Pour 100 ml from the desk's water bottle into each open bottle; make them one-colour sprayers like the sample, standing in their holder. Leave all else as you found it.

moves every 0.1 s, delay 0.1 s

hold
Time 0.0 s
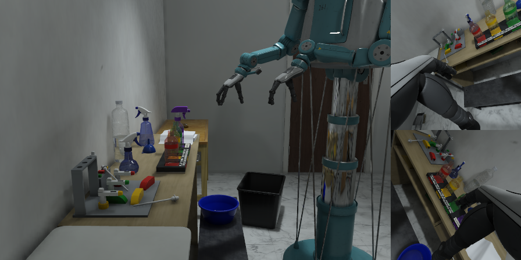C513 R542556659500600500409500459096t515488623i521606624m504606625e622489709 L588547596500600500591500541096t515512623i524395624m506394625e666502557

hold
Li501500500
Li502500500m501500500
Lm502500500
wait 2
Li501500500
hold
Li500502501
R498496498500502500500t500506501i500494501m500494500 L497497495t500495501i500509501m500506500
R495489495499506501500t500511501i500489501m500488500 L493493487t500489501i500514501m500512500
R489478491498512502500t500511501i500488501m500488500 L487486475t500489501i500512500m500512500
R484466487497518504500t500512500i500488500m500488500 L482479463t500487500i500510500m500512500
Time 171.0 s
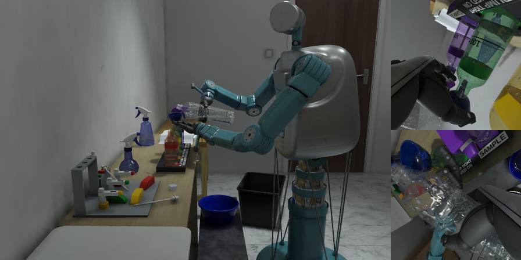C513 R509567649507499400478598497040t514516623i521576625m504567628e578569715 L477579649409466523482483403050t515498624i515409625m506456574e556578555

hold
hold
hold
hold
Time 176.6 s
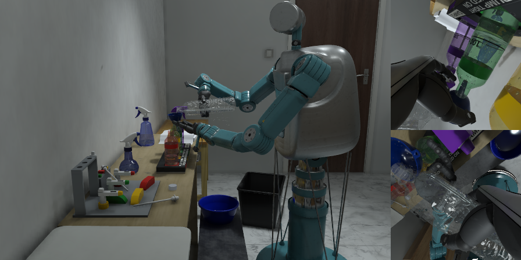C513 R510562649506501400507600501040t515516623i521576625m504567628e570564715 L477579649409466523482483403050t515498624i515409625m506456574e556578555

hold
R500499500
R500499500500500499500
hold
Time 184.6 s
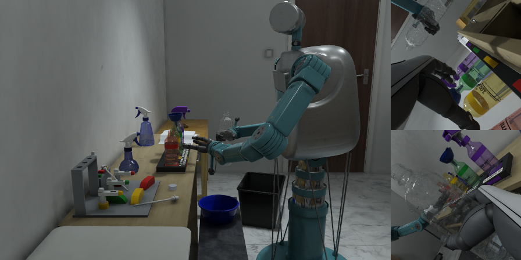C513 R539603672522493403402503478040t515516623i521575625m504566628e614588696 L493596617408489538462499408096t515512623i521394624m504402626e558570516

Rt501524496i500490499
hold
hold
hold
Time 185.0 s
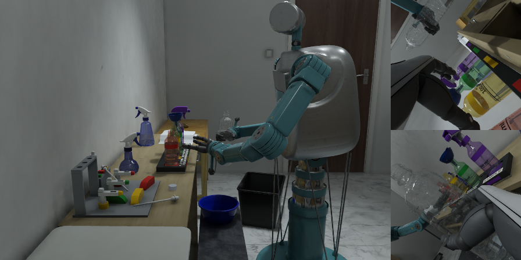C513 R539603672522493403402503478040t515516623i521575625m504566628e614588696 L493596617408489538462499408096t515512623i521395624m504394625e558570516

hold
hold
hold
hold
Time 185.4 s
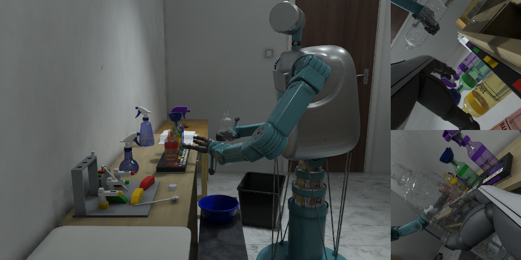C513 R539603672522493403402503478039t514516623i521575625m504566628e615588696 L493596617408489538462499408096t515512623i521395624m504394625e558570516

hold
L497500502t500495501i500501500m500501500
L494499503t500490502i500506501m500506500
L492499504t500490501i500511501m500512500
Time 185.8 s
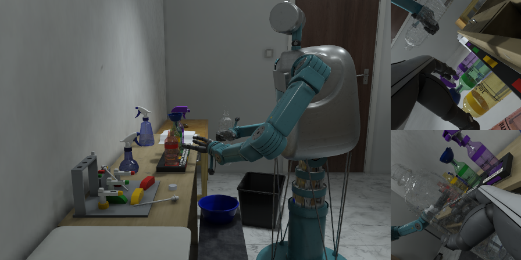C513 R539603672522493403402503478039t514516623i521575625m504566628e615588696 L492595617408489538462499408096t515508624i521397625m504396625e557570517

L492499504t500493501i500507501m500512500
L492499504t500495500i500505500m500505500
L491499505t500499500i500501500m500499500
L491499504500500499500t500495500i500503500m500500499
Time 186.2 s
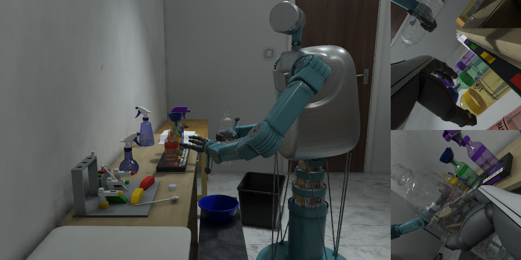C513 R539603672522493403402503478039t514516623i521575625m504566628e615588696 L488595619408489538462499408079t515500624i521406626m504405625e554569520

L492499504t500499500i500501500m500502500
L491499504t500497500i500501500m500501500
L489499505t500492500i500505500m500503500
L486499507t500501500i500501500m500501500
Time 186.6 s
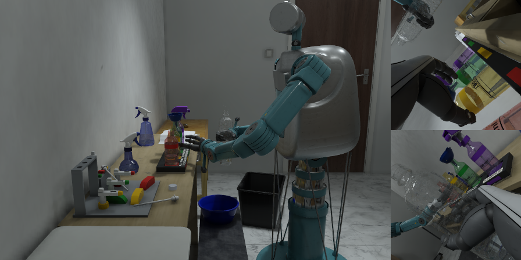C513 R539603672522493403402503478039t514516623i521575625m504566628e615588696 L484595621408490538461500408074t515496625i521408626m504407625e551567522

L483498508
L483498508
L484497507t500502500
L487498506
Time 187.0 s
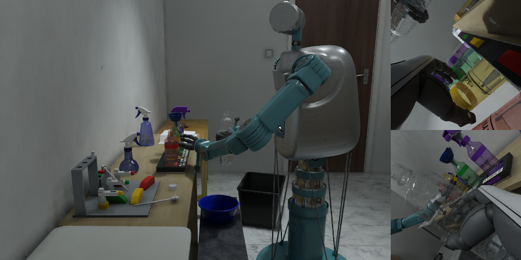C513 R539603672522493403402503478039t514516623i521575625m504566628e615588696 L477594624408490538461500408076t515499625i521408626m504408625e547565528

L490499504
hold
L499500501
hold
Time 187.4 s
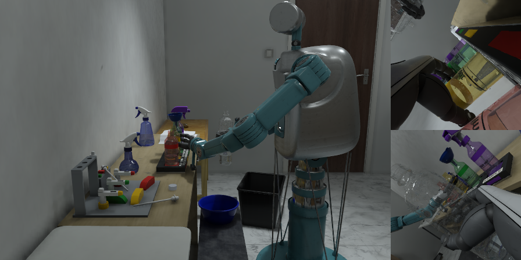C513 R539603672522493403402503478039t514516623i521575625m504566628e615588696 L475594625408490538461500408076t515499625i521408626m504408625e545564530

Lt500496500i500504500m500505500
hold
Lt500496500i500504500m500505500
Lt500496500i500504500m500505500
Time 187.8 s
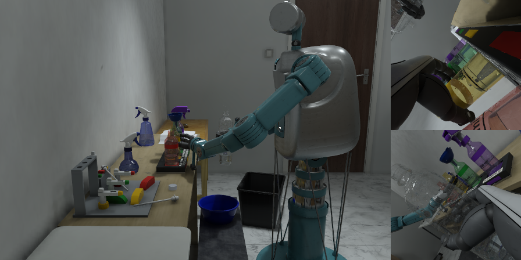C513 R539603672522493403402503478039t514516623i521575625m504566628e615588696 L475594625408490538461500408068t515496625i521412626m504412625e545564530

Lt500496500i500504500m500505500
Lt500496500i500504500m500505500
Lt500496500i500504500m500505500
Lt500496500i500504500m500505500
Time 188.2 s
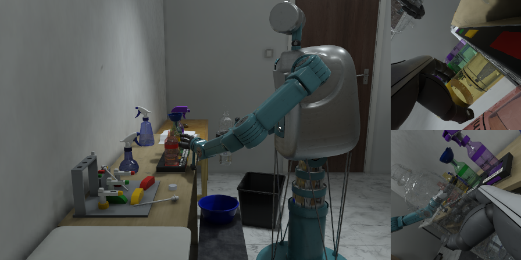C513 R539603672522493403402503478039t514516623i521575625m504566628e615588696 L475594625408490538461500408059t515491625i521416626m504418625e545564530

Lt500496500i500505500m500505500
Lt500496500i500505500m500501500
Lt500501500i500505500m500499500
Lt500499500i500501500m500501500
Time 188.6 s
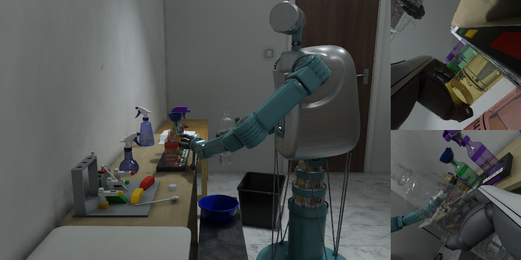C513 R539603672522493403402503478039t514516623i521575625m504566628e615588696 L475594625408490538461500408054t515489625i521421626m504420625e545564530

Lt500493499i500504499m500504499
Lt501487499i500507499m500505499
Lt501486499i500508499m500505499
Lt501486499i500509499m500506499
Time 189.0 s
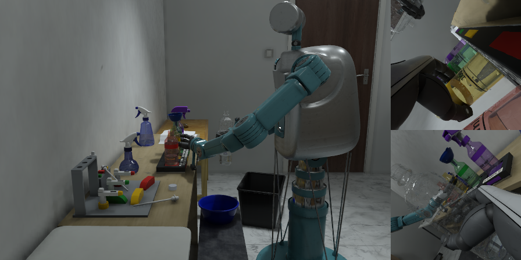C513 R539603672522493403402503478039t514516623i521575625m504566628e615588696 L475594625408490538461500408051t515488624i521421625m504421625e545564530

hold
hold
hold
L500498499
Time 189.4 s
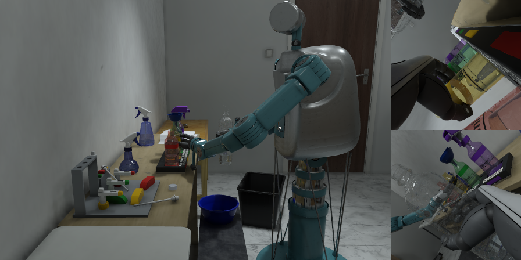C513 R539603672522493403402503478039t514516623i521575625m504566628e615588696 L475594625408490538461500408051t515488624i521422625m504421625e545564530

L500495499
L500491500
L500489501
L500487500
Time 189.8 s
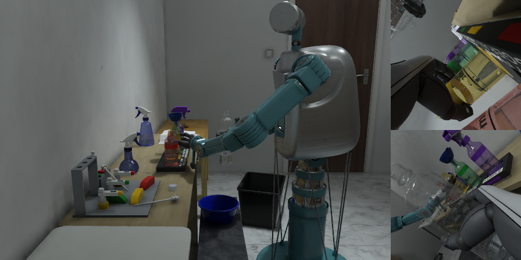C513 R539603672522493403402503478039t514516623i521575625m504566628e615588696 L475591625408490538461500408051t516488625i521422625m504421625e545564528

L499486499
L500485500501500500500
L500487501
L500493500
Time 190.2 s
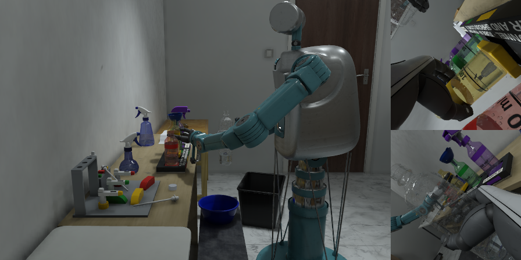C513 R539603672522493403402503478039t514516623i521575625m504566628e615588696 L475585625408490538462500408051t516488625i521422625m504422625e545563526

hold
Rt500524496
hold
hold
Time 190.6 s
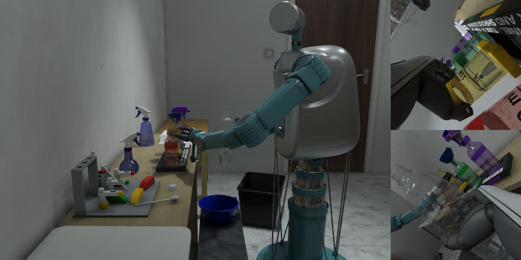C513 R539603672522493403402503478039t514516623i521575625m504566628e615588696 L475585625408490538461500408051t516488625i521422625m504422625e545562526

L508496501501501499500
L516493502502502497500t499486498
L521492503502502495500
L523491504503503494500
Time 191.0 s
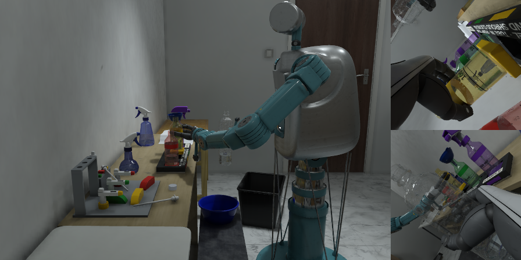C513 R539603672522493403402503478039t513516623i521575625m504566628e615588696 L480583626409493540460504409051t515488624i521422625m504421625e548564524

L524489506504504493500
L524488510505505492500
L523486515506505490500
L523485518507506489500e507510506
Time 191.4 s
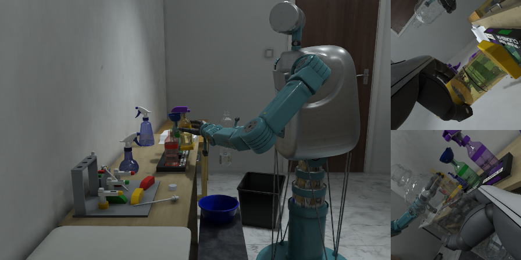C513 R539603672522493403402503478039t513516623i521575625m504566628e615588696 L490578630411500545455515412051t515488624i521422625m504421625e551567522

L522484520509507488500e503507508
L519484521509507487500e497501510
Rt502524496 L514486522510507486500e488492511
L509488522511507487500
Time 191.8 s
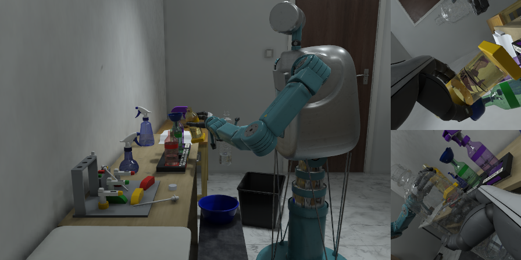C513 R539603672522493403402503478039t513516623i521575625m504566628e614588696 L497572640417510554452536420051t515488624i522422625m504421625e550568526

L505490522511507487500
L503491522511507487500
L502492520511507487500
L501492518510506487500
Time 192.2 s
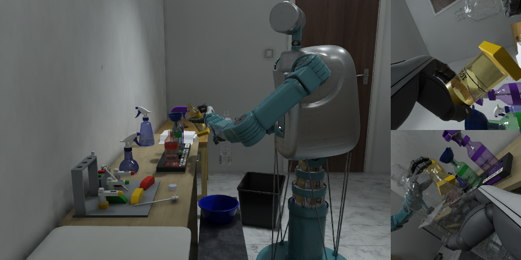C513 R539603672522493403402503478039t514516623i521575625m504566628e614588696 L499569649425514564453557432051t514488624i522422625m504422625e542561533

L499494515510505488500
L496496511510504489500
L495497509510504490500
L494496508510504490500
